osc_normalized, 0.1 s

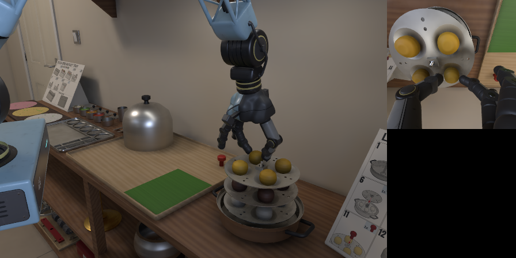R 688 37 1001, 23 8 -97, -33 95 0, 35, tips 0 -31 176, 30 102 172, 0 28 178, -30 102 173. Camera 260 -597 1328, 34 88 -34, 93 -37 -1

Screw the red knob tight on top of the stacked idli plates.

[0.008, 0.063, 0.065, -0.004, 0.019, 0.000, 0.38, 0.000, 0.000, 0.000, 0.000, 0.019, -0.013, 0.000, 0.000, 0.000, 0.000, 0.031, -0.025]
